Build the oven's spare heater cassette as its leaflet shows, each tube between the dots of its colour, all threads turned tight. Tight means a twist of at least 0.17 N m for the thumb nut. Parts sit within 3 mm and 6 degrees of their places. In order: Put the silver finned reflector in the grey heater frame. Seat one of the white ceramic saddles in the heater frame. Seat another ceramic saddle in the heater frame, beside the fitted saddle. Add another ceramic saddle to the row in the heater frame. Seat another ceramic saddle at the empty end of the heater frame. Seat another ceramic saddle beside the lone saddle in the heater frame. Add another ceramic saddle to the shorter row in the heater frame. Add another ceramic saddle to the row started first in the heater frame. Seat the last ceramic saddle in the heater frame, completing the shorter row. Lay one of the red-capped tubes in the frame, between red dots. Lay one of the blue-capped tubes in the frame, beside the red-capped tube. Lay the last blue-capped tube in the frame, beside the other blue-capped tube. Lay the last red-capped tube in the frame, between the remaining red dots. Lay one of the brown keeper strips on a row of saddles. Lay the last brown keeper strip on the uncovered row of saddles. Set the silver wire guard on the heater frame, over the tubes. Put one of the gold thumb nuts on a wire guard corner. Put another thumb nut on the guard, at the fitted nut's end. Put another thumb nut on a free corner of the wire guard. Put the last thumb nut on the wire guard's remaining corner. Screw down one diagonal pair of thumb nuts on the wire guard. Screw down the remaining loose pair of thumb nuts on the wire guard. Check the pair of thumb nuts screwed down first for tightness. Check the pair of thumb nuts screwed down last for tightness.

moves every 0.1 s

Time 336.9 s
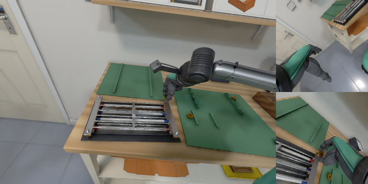C540 R540575337500600502508498600017t514531624i523562625m506564625r490543555l478542551e616529277 L393543233500600500485500401096t515512623i521394624m504394625r487393622l472396602e406535140 E478525

R500503500
R500503500
R500502499
hold
hold
hold
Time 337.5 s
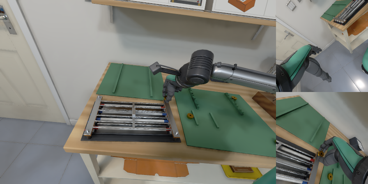C540 R540576337500600502508498600017t514531624i523562625m506564625r490543555l478542551e616530277 L393543233500600500485500401096t515512623i521394624m504394625r487393622l472396602e406535140 E478525

R500501500
R500503500t501508498i500496499m500496499
Rt500503500i500499500m500498500
Rt500499500i500501500m500501500
Rt500499500i500501500
Rt500498500i500502500m500502500
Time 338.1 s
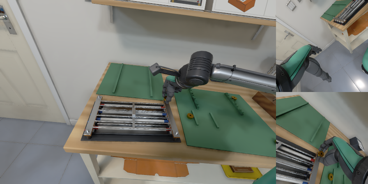C540 R540577337500600502508498600020t514529625i524564625m506566626r490543555l478542551e616530277 L393543233500600500485500401096t515512623i521394624m504394625r487393622l472396602e406535140 E478525

Rt500497500i500503500m500502500
Rt500494500i500505500m500505500r500499501l500499501
Rt501495500r500499502l500500503
Ri500503500m500502500r500498506l500499504
Rr500499504l501498506
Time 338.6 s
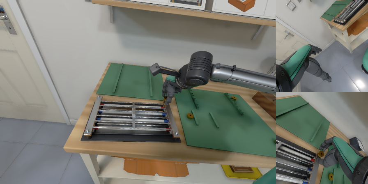C540 R540577337500600502508498600031t515524625i524569625m506570626r490541559l478541554e616530277 L393543233500600500485500401096t515512623i521394624m504394625r487393622l472396602e406535140 E478525

Rr500498507l501499503
Rr500499505l501499502
Rl500500502
Rr500500502
hold
R501499500
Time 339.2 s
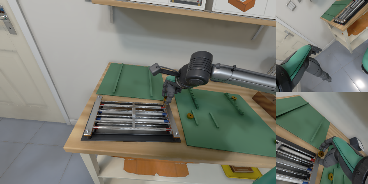C540 R540577337500600502508498600031t515524625i524569625m506570626r490540566l478540559e616530277 L393543233500600500485500401096t515512623i521394624m504394625r487393622l472396602e406535140 E478525

R505493498500502500500l501499501
R511487496500505500500i500501500
R527489490500512500500
R542495484500518500500m500501500
R551499480500522501500
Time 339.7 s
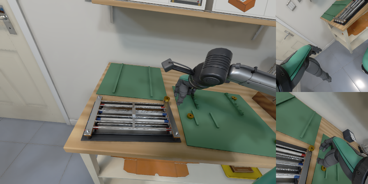C540 R553573333500600502527498596032t515524625i524570625m506570626r490540566l479539559e621534270 L393543233500600500485500401096t515512623i521394624m504394625r487393622l472396602e406535140 E478525

R553500480500523500500t500499500e515533462
R554500480500523500500
R553500480499523500500i500501500
R553500480499523500500
R553500480499523500500m500501500e504512461
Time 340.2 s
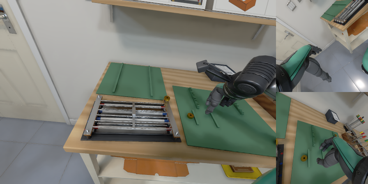C540 R580573322499600502563499578033t515523625i524571625m506571626r490540566l479539559e626549249 L393543233500600500485500401096t515512623i521394624m504394625r487393622l472396602e406535140 E478525

R553500480499523500500e504501460
R554500480499523499500e504490460
R554501480499523499500e503486461
R553501481500523500500t500499500e500480462
R553500481500523500500e499476464
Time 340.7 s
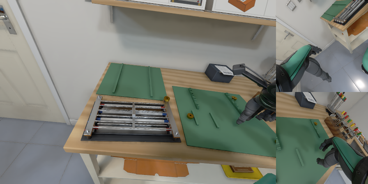C540 R607574311499600501589500546034t515523625i524571625m506572626r490540566l479539559e627546228 L393543233500600500485500401096t515512623i521394624m504394625r487393622l472396602e406535140 E478525

R553500480500523500500i500501500e497472468
R553500480499523500500e496473473
R552500481500523500500e495481480
R551501482500523500500
R547505483500522500500
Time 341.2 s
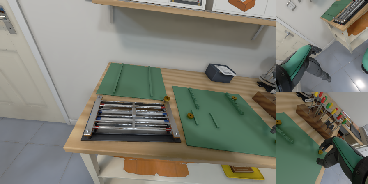C540 R634574301499600501600501507035t515522625i524572625m506572626r490540566l479539559e625536215 L393543233500600500485500401096t515512623i521394624m504394625r487393622l472396602e406535140 E478525

R531512488499517500500
R514518495499512499500
R503514499e501491503
R500506500500502499500e500489501
Re500493500
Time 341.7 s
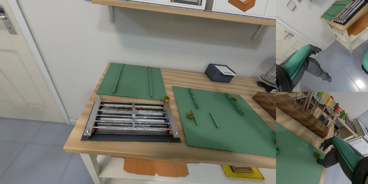C540 R640579298500600501600500492035t515522625i524572625m506572626r490540566l479539559e624532215 L393543233500600500485500401096t515512623i521394624m504394625r487393622l472396602e406535140 E478525

hold
hold
hold
hold
R500490500
R500478500
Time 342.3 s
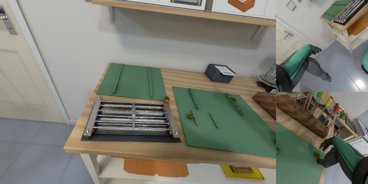C540 R640578298500600501600500492035t515522625i524572625m506572626r490540566l479539559e624532215 L393543233500600500485500401096t515512623i521394624m504394625r487393622l472396602e406535140 E478525

R500465499e499486501
R500459499e498477501
R500463500e498476501
R500472500e498484502
R500485500e499494501
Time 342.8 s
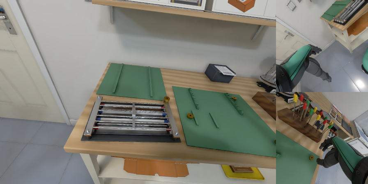C540 R640561298500600501600500492035t515522625i524572625m506572626r490540566l479539559e624524216 L393543233500600500485500401096t515512623i521394624m504394625r487393622l472396602e406535140 E478525

hold
hold
hold
hold
R499501502500499501500
R494504507500498503500
